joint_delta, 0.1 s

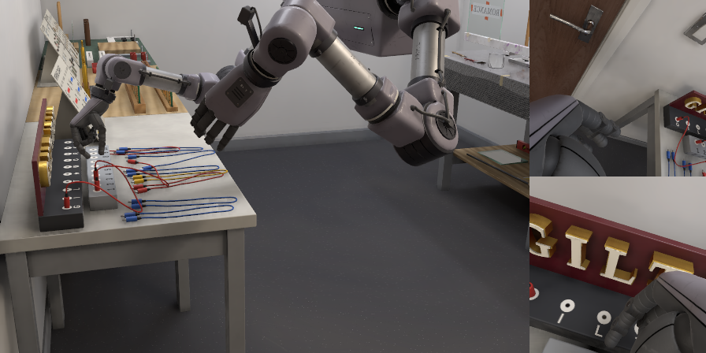R joints 28 16 80 22 -81 25, 602 -350 128, -11 37 -92, 92 -31 -24, 9, tips 15 29 124, 22 63 125, 5 43 71, -11 40 64, -27 37 58. L joints 29 38 112 84 -100 69, 498 250 369, -33 -83 -46, -84 3 55, 96, tips 15 12 123, 26 -105 124, 5 -106 125, -16 -106 122, -40 -102 103. Torso joints 586. Base. Camera 961 1306 648, -43 -84 -34, -89 46 0

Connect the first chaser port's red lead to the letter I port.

R462486568346468518501t499499500i500500500m500500503r500500501l500500500 L499500500500501500500m500500500 B500500500
